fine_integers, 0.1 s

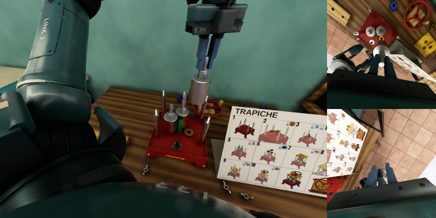R 335 -342 345, 23 -8 -97, -34 -94 0, 24. L 402 184 415, 0 -1 -100, 83 -56 0, 16. Base. Head 42 42. Camera 93 56 542, 55 49 -67, 66 -75 0
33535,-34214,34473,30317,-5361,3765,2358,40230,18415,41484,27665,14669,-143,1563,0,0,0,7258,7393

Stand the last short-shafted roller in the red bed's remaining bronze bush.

33453,-34248,34510,30322,-5365,3779,2358,40155,18346,40585,27668,14695,-139,0,5,7,0,7251,7394
